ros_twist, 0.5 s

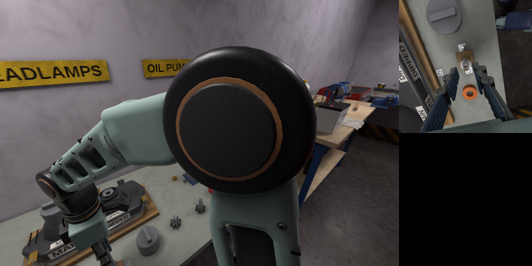R 305 291 102, 0 0 -100, -93 -36 0, 32. Base. Camera 8 110 593, 86 -25 -44, -28 -96 0

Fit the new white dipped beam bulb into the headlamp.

twist: {linear: {x: -0.002, y: -0.001, z: -0.039}, angular: {x: 0.00, y: 0.00, z: 0.01}}
gripper: {position: 0.032}
cmd_vel: {linear: {x: 0.000, y: 0.000}, angular: {z: 0.000}}
